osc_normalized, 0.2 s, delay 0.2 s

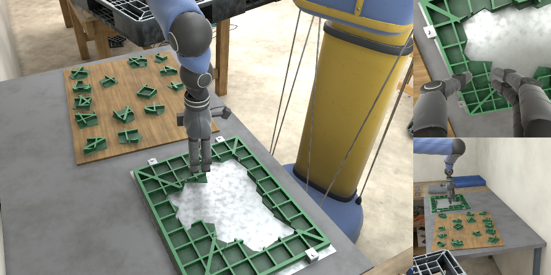R 718 -69 74, 1 0 -100, 61 79 0, 41, tips 0 -33 177, 15 31 178, -15 31 179. Base. Camera 1216 430 754, -55 -52 -65, -68 73 0

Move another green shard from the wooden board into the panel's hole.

[-0.167, -0.230, 0.012, 0.004, 0.013, 0.077, 0.23, 0.000, 0.000, 0.000, 0.000, 0.000, 0.000, 0.000, 0.000, 0.000, 0.000, 0.000, 0.000]
